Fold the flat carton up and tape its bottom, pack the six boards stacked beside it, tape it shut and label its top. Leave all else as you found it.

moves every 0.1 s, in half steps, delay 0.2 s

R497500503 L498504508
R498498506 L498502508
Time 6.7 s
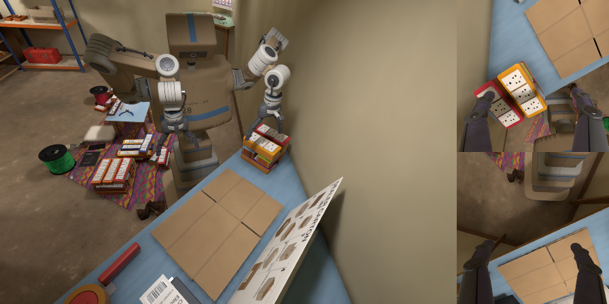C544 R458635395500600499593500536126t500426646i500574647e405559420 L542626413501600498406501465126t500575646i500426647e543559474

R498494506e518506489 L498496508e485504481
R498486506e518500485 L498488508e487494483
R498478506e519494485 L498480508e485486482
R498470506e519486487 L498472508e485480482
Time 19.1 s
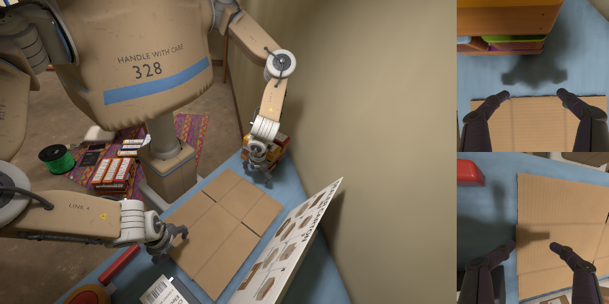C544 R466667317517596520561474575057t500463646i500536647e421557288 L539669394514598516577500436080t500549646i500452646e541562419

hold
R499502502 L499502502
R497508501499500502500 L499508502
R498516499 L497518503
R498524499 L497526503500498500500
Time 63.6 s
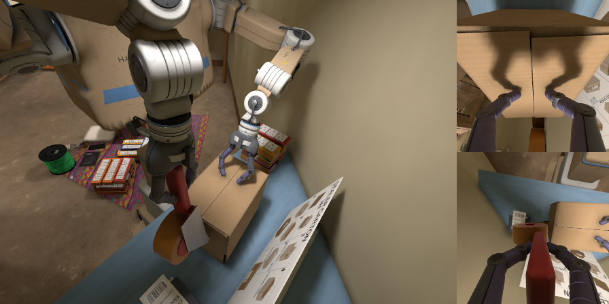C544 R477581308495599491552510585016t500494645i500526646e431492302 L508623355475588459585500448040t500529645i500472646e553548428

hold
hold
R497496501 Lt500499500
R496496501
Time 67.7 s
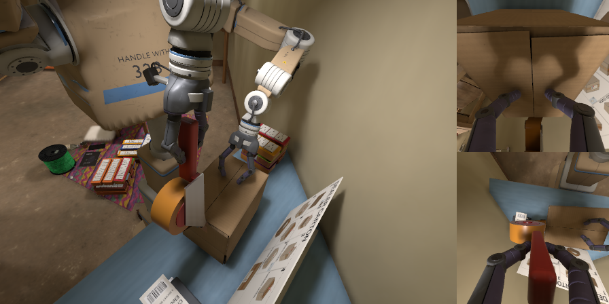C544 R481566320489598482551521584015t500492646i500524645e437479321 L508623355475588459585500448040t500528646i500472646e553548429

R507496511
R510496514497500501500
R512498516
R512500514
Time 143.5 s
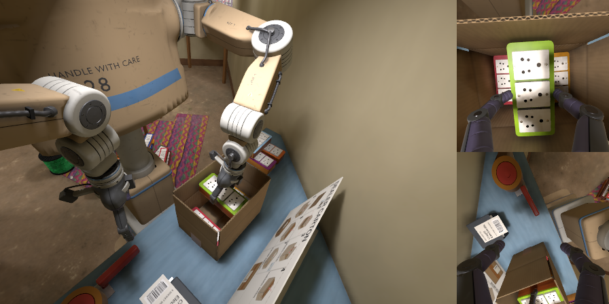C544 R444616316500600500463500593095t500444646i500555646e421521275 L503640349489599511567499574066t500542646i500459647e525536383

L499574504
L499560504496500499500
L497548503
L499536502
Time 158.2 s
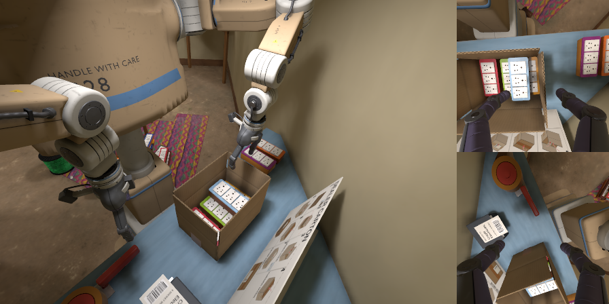C544 R444616315500600500463500593095t500444646i500555646e421521275 L519618373492600506567501575077t500547646i500454647e540521412

L553530597503498499500e507530595
L546542586e503544583
L540556580501498498500e496548570
L533564574501498498500e494552559
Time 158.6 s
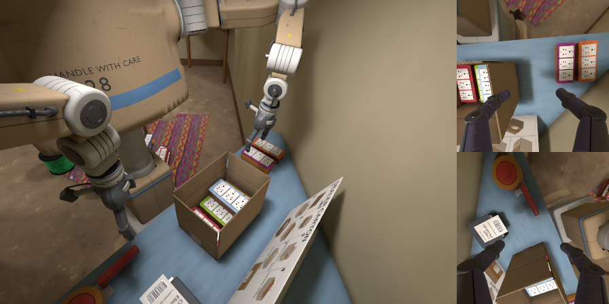C544 R444616316500600500463500593095t500444646i500555646e421521275 L532622396492599506566501575077t500547646i500454647e543523436

L530566570501498498500e487552553
L531566569501496498500e489542541
L531568569
L528560564
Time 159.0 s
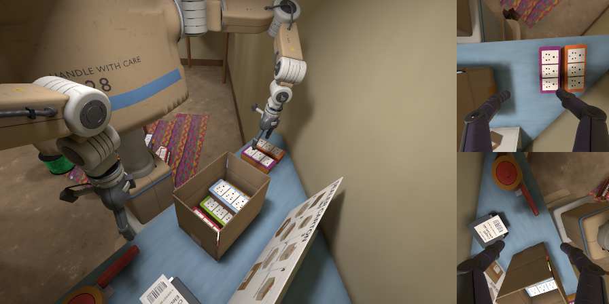C544 R444616316500600500463500593095t500444646i500555646e421521275 L541636413492599507565500576077t500547646i500454647e542534451

L523550553499498497500e489528520
L515536538e492524512
L509522526501498498500
L503510511
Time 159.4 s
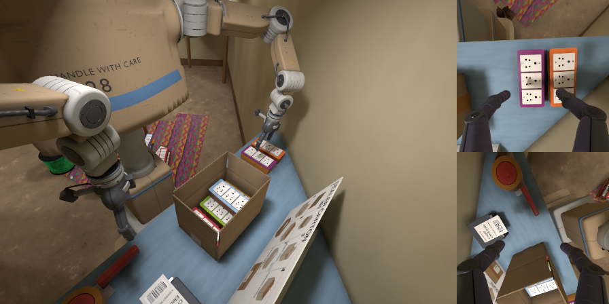C544 R444615316500600500463500593095t500444646i500555646e421521275 L548650427492599506564500577077t500547646i500454647e539541458

hold
hold
hold
hold
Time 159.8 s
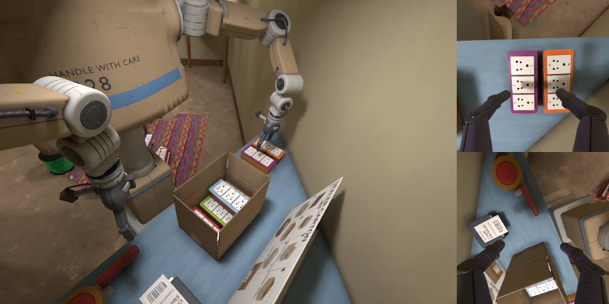C544 R444616316500600500463500593095t500444646i500555646e421521275 L549654430492599507563500578077t500547646i500454647e539543458

hold
L496496499
L497496497
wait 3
L490508493500502500500t500501500i500498500
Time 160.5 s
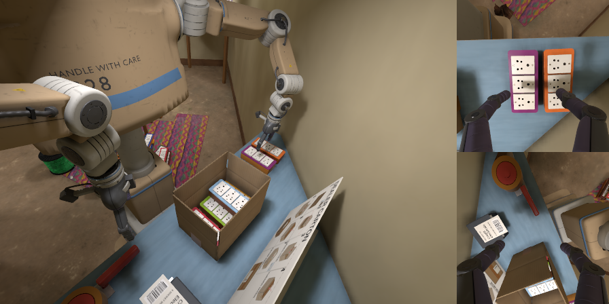C544 R444616316500600500463500593095t500444646i500555646e421521275 L549654430492599507563500578077t500547646i500454647e539543458

L484520484
L481536479500504500500
L480546477499504502500
L483544482500504500500
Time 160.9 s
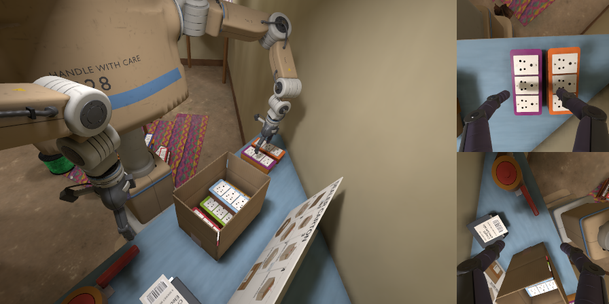C544 R444616316500600500463500593095t500444646i500555646e421521275 L547657428492599507564500577079t500548646i500453647e539545456

L487540488
L490528493
L490520493
L492510493
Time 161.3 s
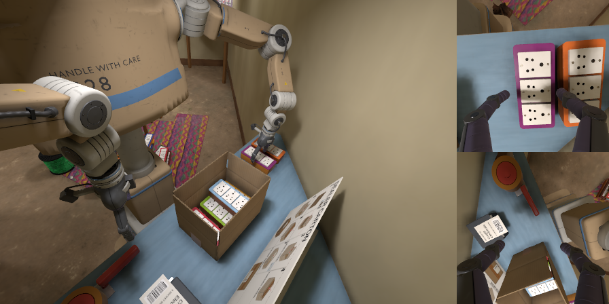C544 R444616316500600500463500593095t500444646i500555646e421521275 L545667424492599507566500575079t500548646i500452647e540551449

L493504496
L496500499
L496498499
Lt500498500
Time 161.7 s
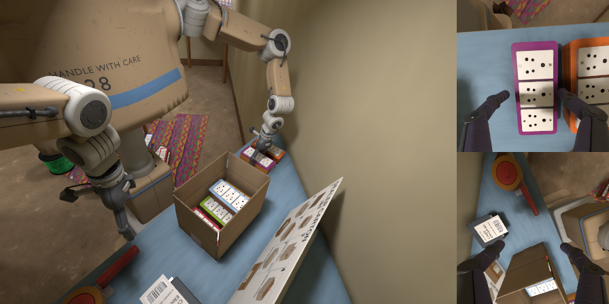C544 R444616316500600500463500593095t500444646i500555646e421521275 L544670423492599507566500575081t500550646i500452647e539554447

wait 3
Li500501500
Lt500490500i500510500
L496496499t500493500i500511500
L494496498t500484499i500525497
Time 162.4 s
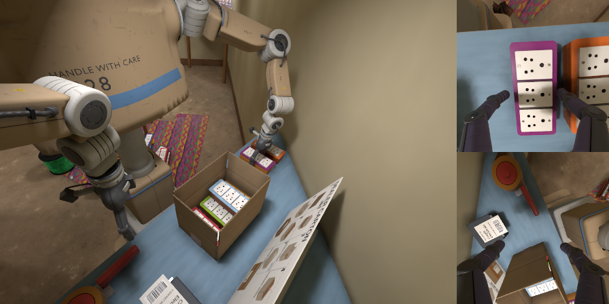C544 R444616316500600500463500593095t500444646i500555646e421521275 L544670423492599507566500575079t500548646i500452647e539554447

L495496496t500476496i500536491
Lt500473495i500539489
L496494499t500467492i500542486
L496486499t500469493i500540488
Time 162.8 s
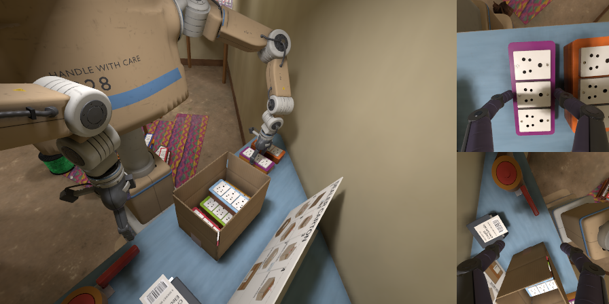C544 R444616316500600500463500593095t500444646i500555646e421521275 L543670422492599507566500575066t500543646i500460647e539554447

L498472499t500472494i500538489
L499454497t500474494i500536490
L499436496t500475495i500534491
L500414487499500502500t500476496i500533492
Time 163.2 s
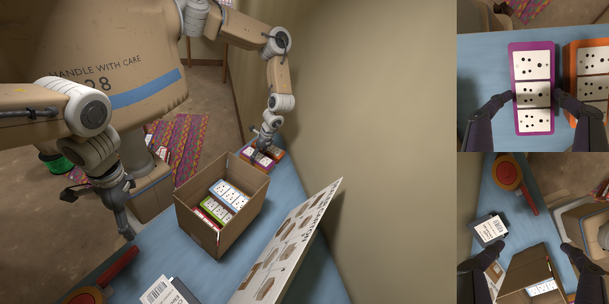C544 R444616316499600500463500593095t500444646i500555646e421521275 L543667422492599507566500575065t500542646i500460647e540553448

L500402479t500477496i500532492e508452509
L502394469503500503500e510448495
L502388461e508452488
L499384456503500503500e508450482
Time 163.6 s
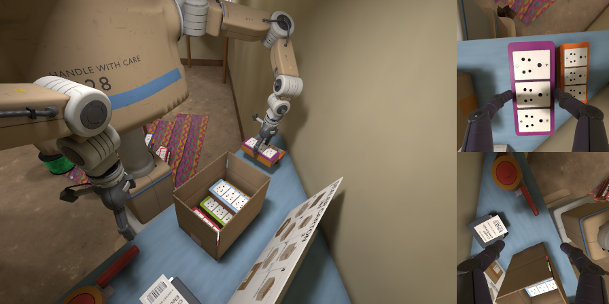C544 R444616316499600500463500593095t500444646i500555646e421521275 L544648419492599507566500575065t500542646i500460647e540543453

L493388449503502503500e511444466
L482402440503502503500e510442449
L471418426e509442433
L456434415503500503500e505444413
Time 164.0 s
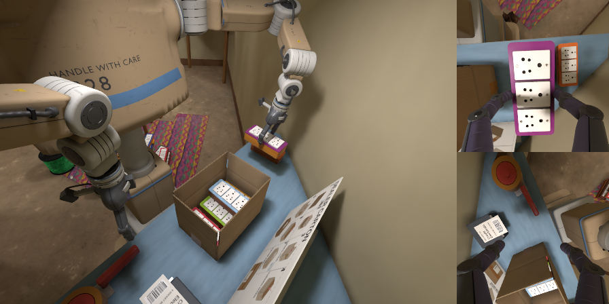C544 R444616316499600500463500593095t500444646i500555646e421521275 L544624408490599508566500575065t500542646i500460647e542532450

L444448405e499454399
L435462401501500503500e493470397
L430472402501500504500e485474396
L430484410503500505500e477480396
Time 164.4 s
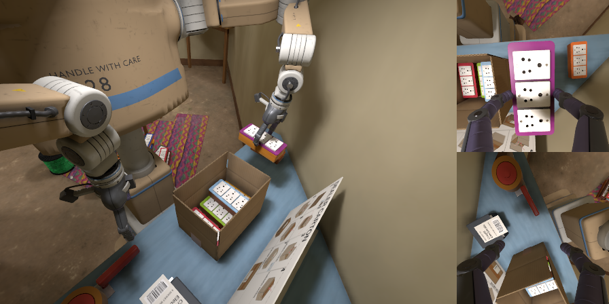C544 R444616316499600500463500593095t500444646i500555646e421521275 L534612389489599510566500575065t500542646i500460647e543520433

L427490412e472492399
L424494415501500503500e468506404
L421496412503500505500e458508401
L423496412503500505500e451510404
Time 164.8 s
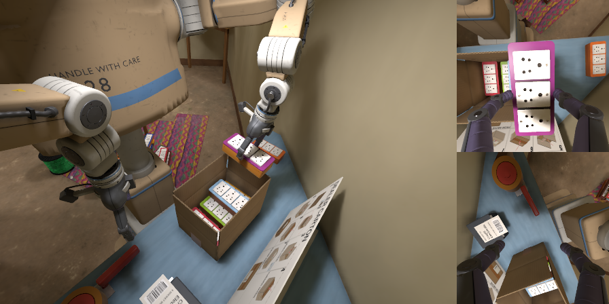C544 R444616316499600500463500593095t500444646i500555646e421521275 L519609369487598512566500575065t500542646i500460647e539515410

L426496416501500504500e443510410
L429496421501500504500
L438496432501500503500
L456496452
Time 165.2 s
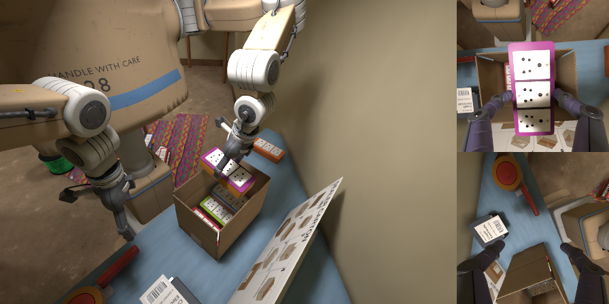C544 R444616315500600500463500593095t500444646i500555646e421521275 L503609349483597515566500575065t500542646i500460647e528517389

L472498470499500502500
L487498488
hold
hold
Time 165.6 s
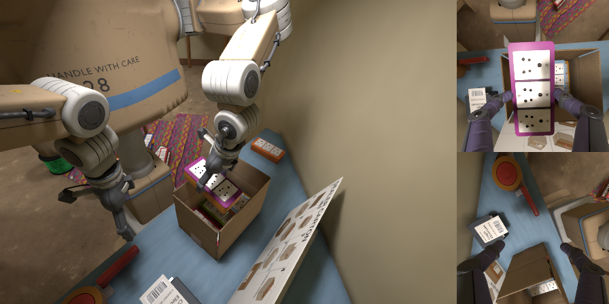C544 R443616315500600500463500593095t500444646i500555646e421521275 L494609339482597516566500575065t500542646i500460647e518519378

hold
L499496504
hold
L498496506
L500496506
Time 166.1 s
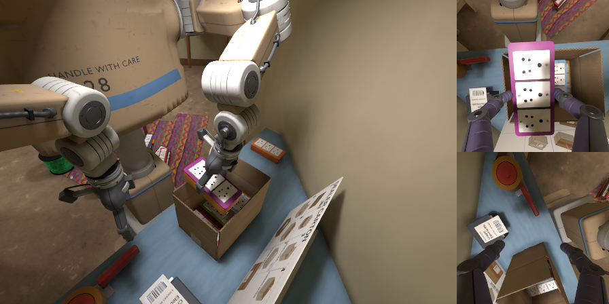C544 R444616315500600500463500593095t500444646i500555646e421521275 L494609339482597516566500575065t500542646i500460647e517519378

hold
hold
hold
L499504504
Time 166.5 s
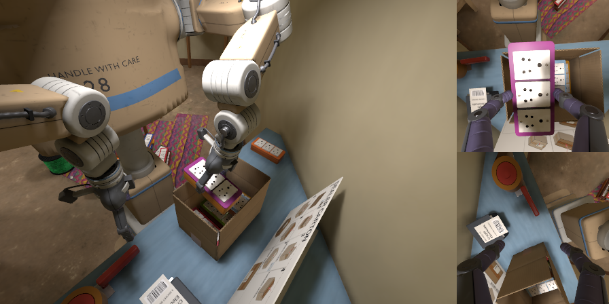C544 R444616315500600500463500593095t500444646i500555646e421521275 L494609339482597516566500575065t500542646i500460647e518519378

L501516504
L501530503
L501540503
L499556502497500497500
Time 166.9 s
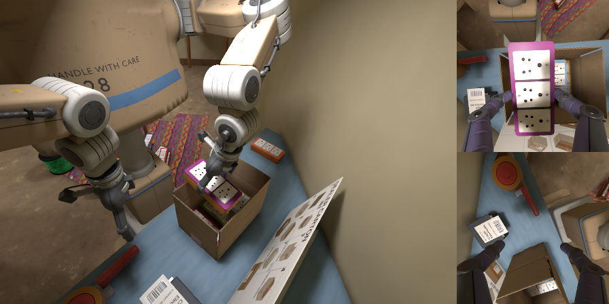C544 R443616315500600500463500593095t500444646i500555646e421521275 L495612340482597516566500575065t500542646i500460647e518521378

L497568503496500494500
L496578505494500492500
L496584507490500491500
L496588507490500491500e491554495
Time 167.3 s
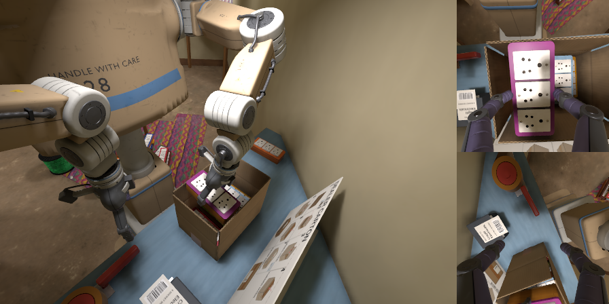C544 R444616315500600500463500593095t500444646i500555646e421521275 L495626339484598514567500575066t500542646i500460647e517529376

L496586507492500491500e483554493
L496576505494500494500e483552495
L497562503495500496500
L502546507
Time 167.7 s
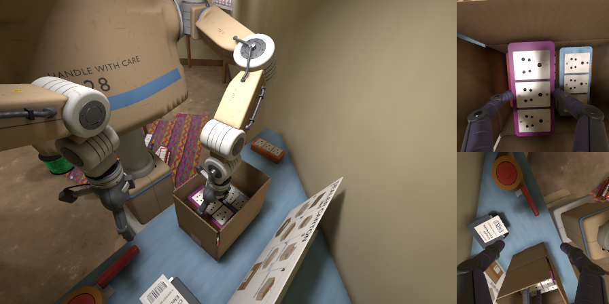C544 R443616315500600500463500593095t500444646i500555646e421521275 L494646340491599509567500575066t500542646i500460647e515541375

L506526513
L516512522
L522504530
L525500533
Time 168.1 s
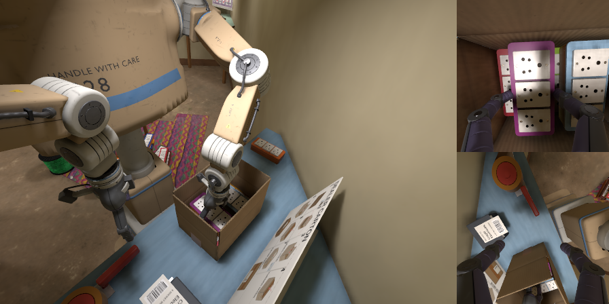C544 R443616315500600500463500593095t500444646i500555646e421521275 L495655342492599507567500575066t500542646i500460647e513549376

L527498534
L522496528
L518496523
L510494516
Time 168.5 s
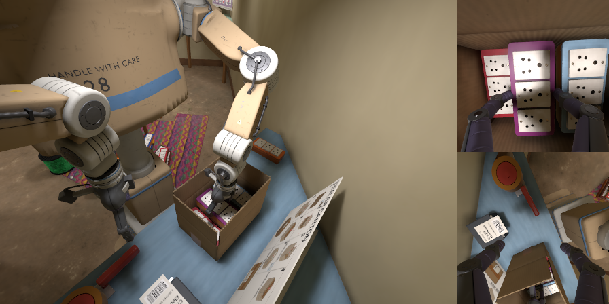C544 R444616315500600500463500593095t500444646i500555646e421521275 L501656348492599507567500575066t500542646i500460647e519549380

L502490507
L491486495
L481486481
L472488470
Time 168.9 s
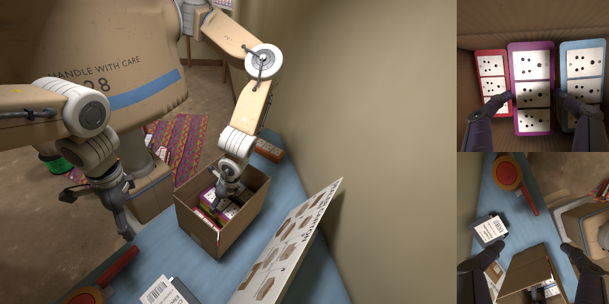C544 R444616315500600500463500593095t500444646i500555646e421521275 L503655350492599507567500575066t500542646i500459647e522548383

L467494466
L469498471
L476502478
L485506487
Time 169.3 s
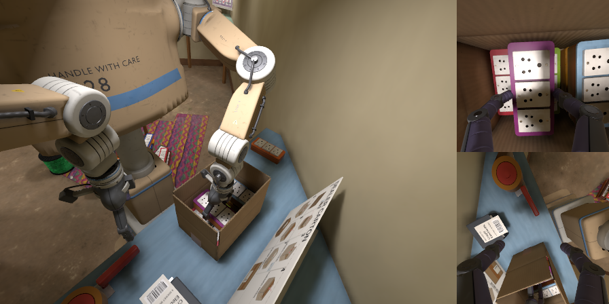C544 R444616315500600500463500593095t500444646i500555646e421521275 L497654343492599507567500575066t500542646i500459647e517548378

L492508498
L497506501498500499500
L499502502
hold
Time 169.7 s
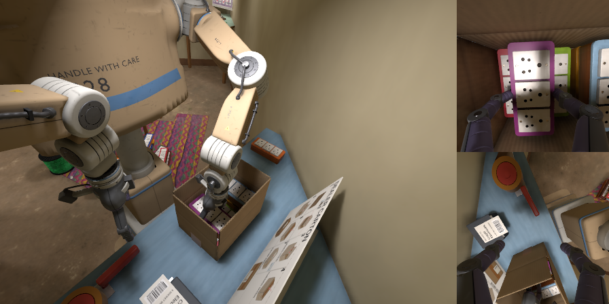C544 R443616315500600500463500593095t500444646i500555646e421521275 L494656341492599507567500575066t500542646i500459647e512551375

hold
Lt500483497i500525495
Lt500494499i500509499
Lt500501500i500499500
L499492502t500503500i500497500
L499486502t500505500i500495500
L501480504t500507500i500493500e504482495
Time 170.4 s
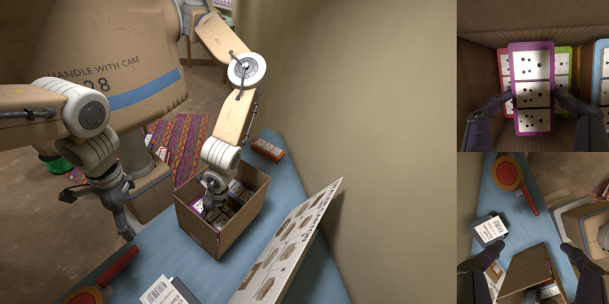C544 R443616315500600500463500593095t500444646i500555646e421521275 L494657341492599507567500575068t500543646i500458647e512551375

L509476511503500499500t500505500i500495500
L518472523506500496500t500502500
L532476538509500492500
L544482552511500491500
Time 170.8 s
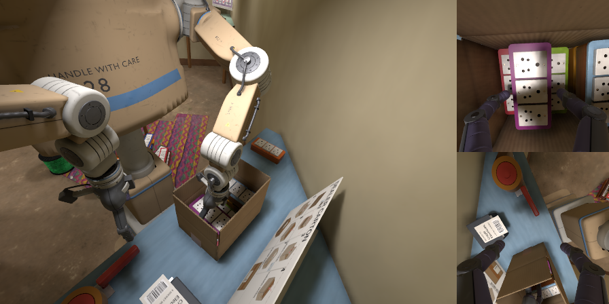C544 R443616315500600500463500593095t500444646i500555646e421521275 L495653341493599507567499575081t500549646i500452647e514547375

L550492560511500491500
L548502559511500491500
L535508543509500492500
L519512525506500496500
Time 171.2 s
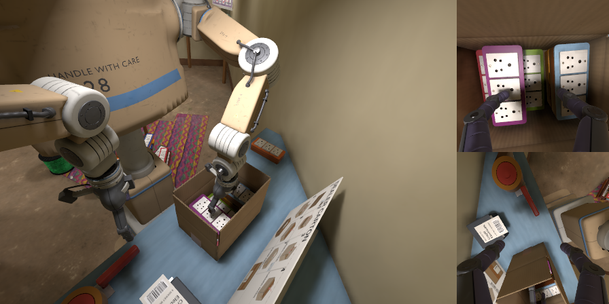C544 R443616315500600500463500593095t500444646i500555646e421521275 L504650351499599514566490574081t500549646i500452647e519544379

L499514504e490522497
L483510486e479524487
L474504477
L469500471
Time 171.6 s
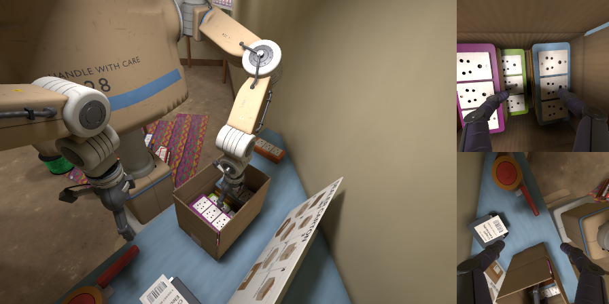C544 R444616315500600500463500593095t500444646i500555646e421521275 L509653357502598519566485574081t500549646i500452647e520546381

L471500474i500494500
L477498480i500493500
L483494486i500491500
L492488493498500499500i500492500
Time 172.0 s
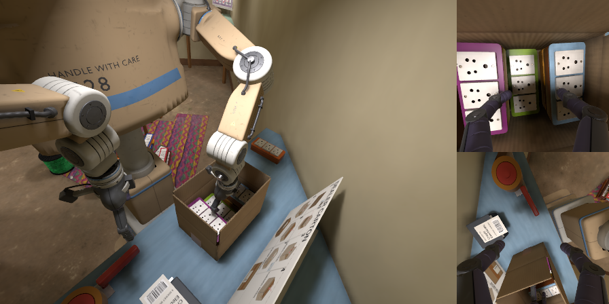C544 R444616316500600500463500593095t500444646i500555646e421521275 L504653351502598519566484574076t500549646i500457646e515548377

L497472501495500503500i500493500
L504452508492500506500
L508428513489500509500i500501500
L509410518488500511500i500503500
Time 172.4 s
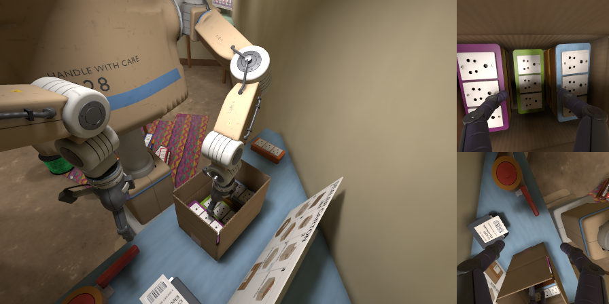C544 R443616315500600500463500593095t500444646i500555646e421521275 L502651349501598517566486574084t500549646i500449647e515547376

L513398525490500512500i500504500
L520396536493500508500e550424560
L533412555
L545434575
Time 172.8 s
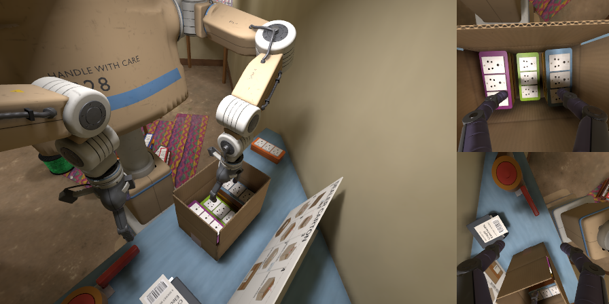C544 R444616315500600500463500593095t500444646i500555646e421521275 L505632352494599508566497575083t500549646i500450647e528534387

L557464592
L569482606
L571496613
L567506612
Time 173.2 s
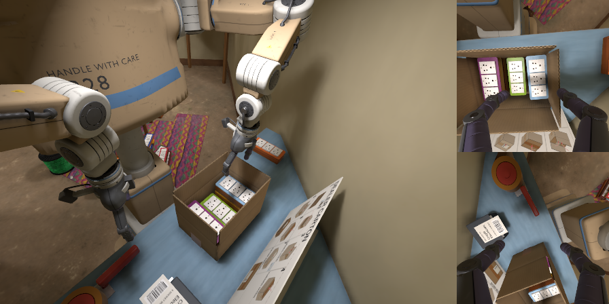C544 R443616315500600500463500593095t500444646i500555646e421521275 L514618367493600507567500575082t500549646i500451647e538523405

L565516607502498501500e510506606
L560526601e502512597
L551534590e498522584
L547544582e495536570
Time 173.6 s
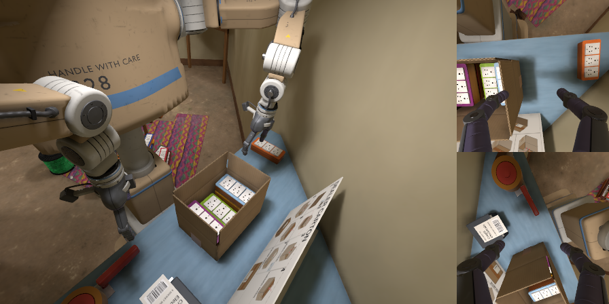C544 R444616316500600500463500593095t500444646i500555646e421521275 L530620392492599507566500575082t500549646i500451647e544523432

L543552581501498498500e490542564
L541552576e489540555
L541554576501498498500e488538544
L541554576501498498500
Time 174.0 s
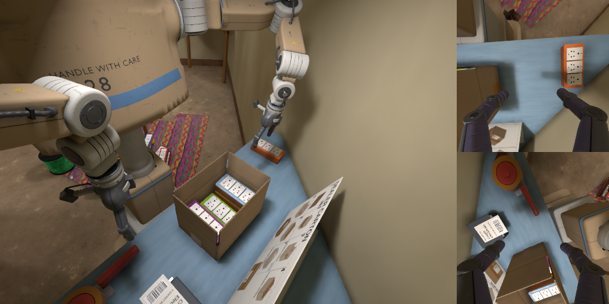C544 R444616316500600500463500593095t500444646i500555646e421521275 L540629408492599507566500575082t500549646i500451647e542530450

L543554575501498498500
L541552574501498498500
L537548568501498498500
L532542563
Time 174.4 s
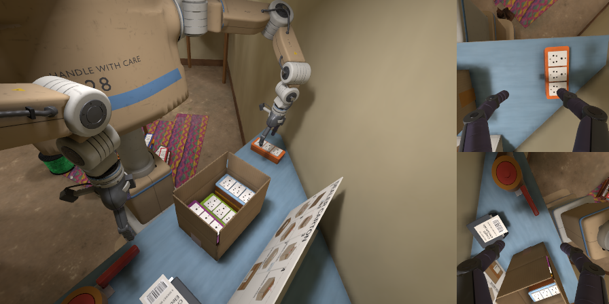C544 R444616316500600500463500593095t500444646i500555646e421521275 L551643428491599507564500577082t500549646i500451647e539537459

L524530543499498497500
L514518528
L504506514
hold
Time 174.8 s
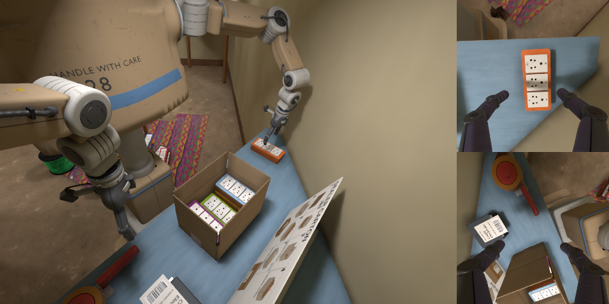C544 R444616316500600500463500593095t500444646i500555646e421521275 L559653441491599507563500578082t500549646i500451647e538542461

hold
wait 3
L497496497
L495496496
hold
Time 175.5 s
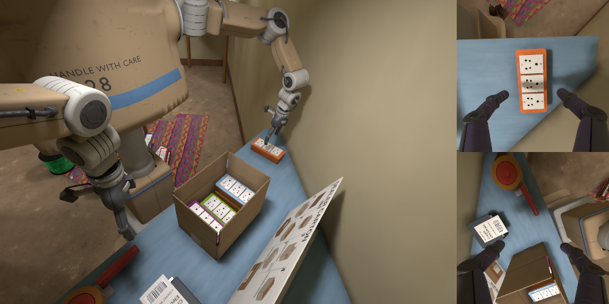C544 R444616316500600500463500593095t500444646i500555646e421521275 L560654442492599507563500578082t500549646i500451647e538542461

hold
L496506499t500501500
L496520501t500498500i500506500
L497532501t500501500i500501500
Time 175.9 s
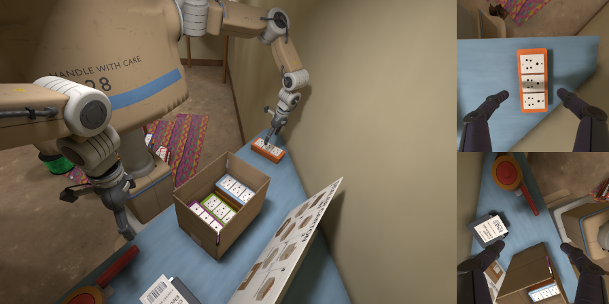C544 R444616316500600500463500593095t500444646i500555646e421521275 L560654442492599507563500578082t500549646i500451647e538542461

L496542499t500496500i500507500
L496544499500500500500t500500501i500498500
L497538501t500499500
L497530501t500501500
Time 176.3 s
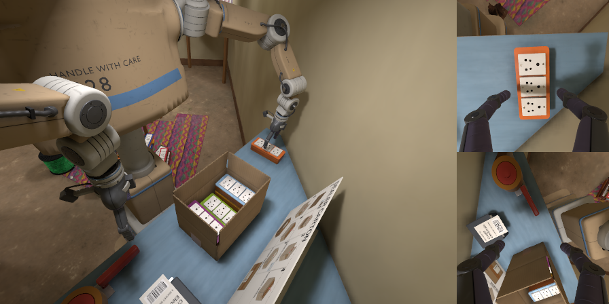C544 R444616316500600500463500593095t500444646i500555646e421521275 L560662442492599507563500578078t500549646i500454647e539547457

L498520499
L496510499
L496504499
hold
